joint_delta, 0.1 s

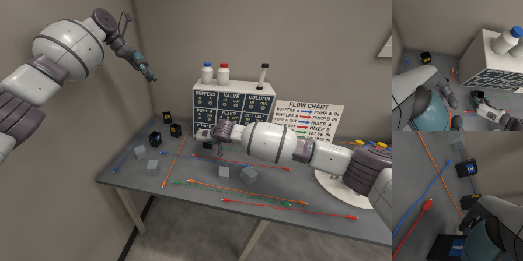R joints 95 41 -83 95 37 -42 -7, 883 -115 867, 59 -28 -76, 42 91 -1, 56, tips 22 6 154, 21 110 155, 9 54 92. L joints 116 27 -58 50 97 -98 43, 890 142 1229, -54 -57 -61, -80 12 59, 6, tips 24 -39 133, 27 -77 135, 8 -54 93. Torso joints 442. Base. Camera 223 -5 1413, 81 -6 -58, -7 -100 0

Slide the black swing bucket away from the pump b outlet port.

R498496499486503510493497t500502499i500498499m500500501 L500501500501500500500501t500500500i500500500m500500500 B500500500
